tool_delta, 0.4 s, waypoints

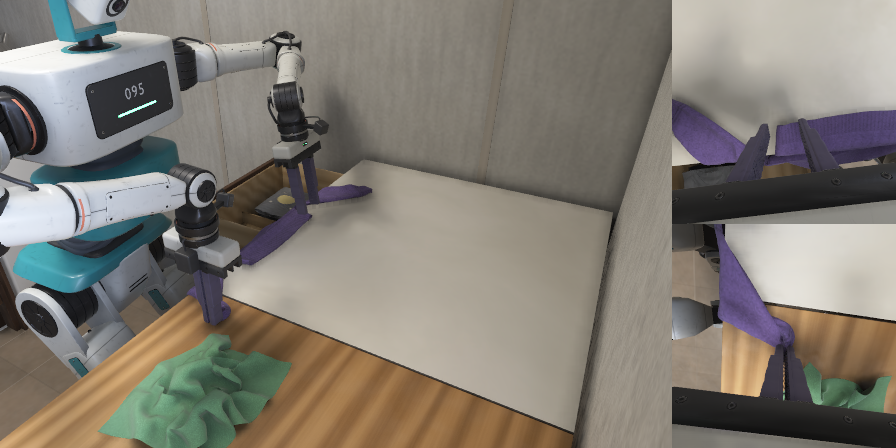R -225 599 692, 0 100 0, 87 0 -49, 4. L -70 573 1063, 15 99 -8, -48 0 -88, 46. Base. Camera 1417, 0 51 86, 100 1 0

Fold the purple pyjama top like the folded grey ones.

R500501500500500500498 L499503502500500501499 B499500500
